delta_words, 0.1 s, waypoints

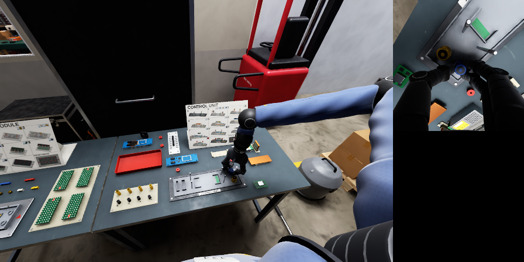R 203 738 451, -4 100 -3, -77 -1 63, 12, tips 0 -17 175, 15 19 177, -15 15 177. Base. Head -12 43. Camera 779, 0 69 73, 100 0 0

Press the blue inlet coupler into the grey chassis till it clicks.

R down 1 tipaway 0 close 10t500522489i500481492m500483493 B500500500 E499500
